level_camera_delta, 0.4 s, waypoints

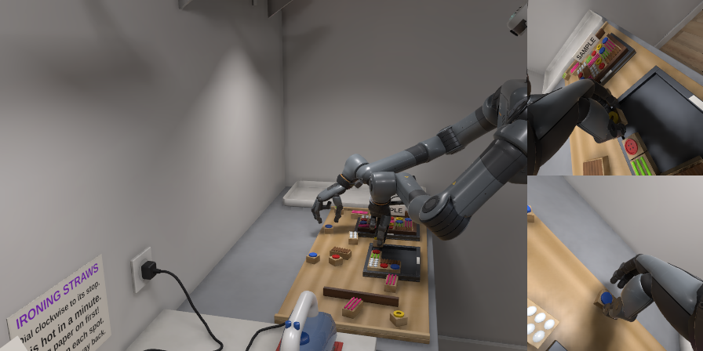R 216 643 1759, -1 100 0, -100 -1 7, 42, tips 17 17 124, 26 76 125, 6 76 125, -13 41 66. L 361 647 1553, -16 98 -14, -28 -18 -94, 27, tips 17 -25 123, 26 -69 125, 6 -69 125, -14 -43 56. Base. Camera 709, -1 26 97, 100 3 0

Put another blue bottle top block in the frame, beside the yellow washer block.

R501531501500500500501t500500500i500500500m500500500r500500500 L497521500500500500485t501490498i500505499m500505498r500500500 B500500500
